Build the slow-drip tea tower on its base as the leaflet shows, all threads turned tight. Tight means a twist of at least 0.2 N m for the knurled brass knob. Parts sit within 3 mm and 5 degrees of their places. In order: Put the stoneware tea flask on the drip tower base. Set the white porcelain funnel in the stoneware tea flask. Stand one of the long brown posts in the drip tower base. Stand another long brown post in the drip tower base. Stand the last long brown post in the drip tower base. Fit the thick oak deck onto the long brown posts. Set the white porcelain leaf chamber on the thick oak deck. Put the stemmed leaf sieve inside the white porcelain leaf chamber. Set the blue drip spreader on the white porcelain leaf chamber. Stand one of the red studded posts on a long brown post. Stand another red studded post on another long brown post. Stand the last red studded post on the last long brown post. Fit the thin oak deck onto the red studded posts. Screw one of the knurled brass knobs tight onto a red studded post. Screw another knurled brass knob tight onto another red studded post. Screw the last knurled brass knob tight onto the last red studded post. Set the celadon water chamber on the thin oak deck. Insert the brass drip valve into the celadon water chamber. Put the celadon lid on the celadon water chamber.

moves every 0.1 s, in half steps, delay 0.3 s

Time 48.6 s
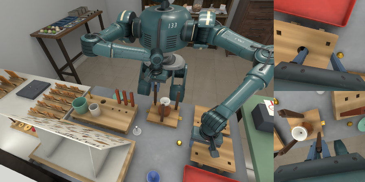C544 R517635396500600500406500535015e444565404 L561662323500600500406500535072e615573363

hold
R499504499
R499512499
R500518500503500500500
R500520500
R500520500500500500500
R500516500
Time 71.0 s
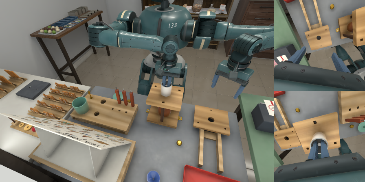C544 R529615382500600500406500535011e456554401 L588611363500600499436501577087e654566398

R500500500
R500498500 L499500499
R499486499 L489506491
R500472500 L476514481499498501500
R500456500 L455526465496494504500
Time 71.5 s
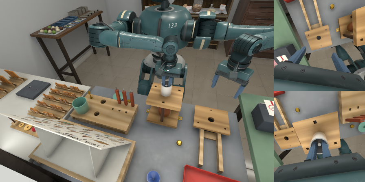C544 R529616382500600500406500535017e456554401 L588611363500600499436501577087e654567398

R497448500 L436538451493492507487e463468450
R487456504 L419546439491492508500
R474476511 L410550429489490508500
R451490522 L404554426487488510500
R429498530 L404554426488490511500
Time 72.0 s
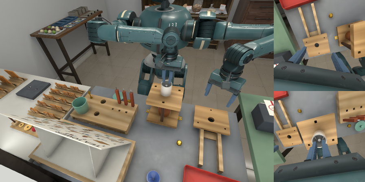C544 R529606382500600500406500535017e456550402 L577617354497600495433501574080e649562390

R410500539 L405554427488490511500e415500437
R399502545 L405554424488488511500e412506443
R392502546 L405554424487488510500e409516449
R390502547 L405554424487490510500e406528454
R393500547 L405552424487490510500e406530463
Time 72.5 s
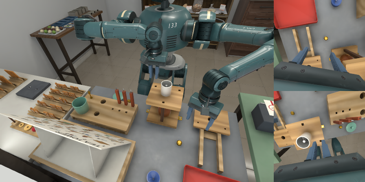C544 R511604389500600499406500535017e441549409 L553632334490598485426502567074e628558371

R394500546 L405552424488488511500
R404500542 L407552426488488511500
R420502535 L407552426487490510500
R443502524 L410550429487490510500
R464500515 L417548433490490510500
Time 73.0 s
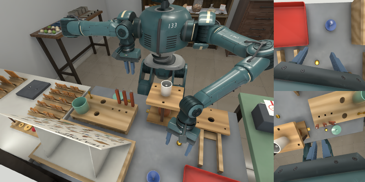C544 R482604401500600499406500535017e416553431 L528646314484595475419502559074e603566360

R483500508501500501500 L435538446491492508500
L453526459491494505500
R500500500 L469514474
L483508485497498503500
L493504493
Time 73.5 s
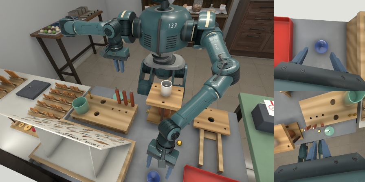C544 R471605406500600500406500535017e407557446 L508658298479592466415500552074e577580358

L497502494
hold
hold
L500500500
hold
